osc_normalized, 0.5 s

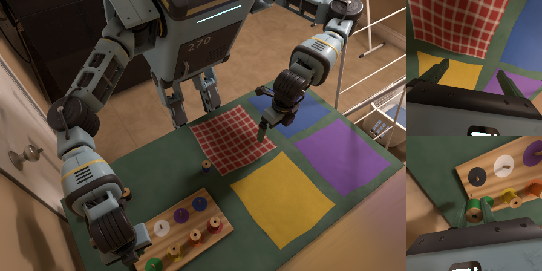R 539 -554 887, 1 0 -100, 16 99 0, 29. L 465 11 923, 0 0 -100, 0 100 0, 110. Base. Camera 771 -491 1645, -48 33 -81, 57 82 0

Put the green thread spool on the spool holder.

[0.212, 0.113, -0.058, -0.008, 0.000, 0.276, 0.51, 0.000, 0.000, 0.000, 0.000, 0.000, 0.000, -1.00, 0.000, 0.000, 0.000]
